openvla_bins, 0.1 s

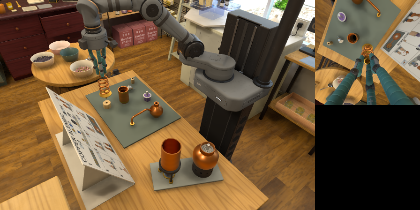R -261 -153 1011, -1 74 67, 34 63 -70, 21. Base. Camera 1641, 1 -74 -67

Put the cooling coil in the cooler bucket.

137 131 116 128 124 125 1 128 128 128
